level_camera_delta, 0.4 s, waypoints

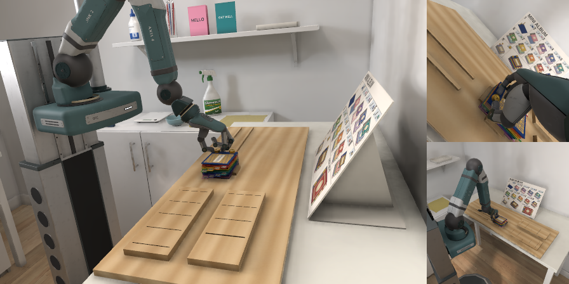R -19 359 977, 5 100 -2, 98 -6 -19, 9, tips 17 30 106, 19 64 108, 7 45 69. Base. Camera 414, -3 31 95, 100 9 0

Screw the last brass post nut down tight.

R500500500500500500491t492507499i507491498m500500499 B500500500
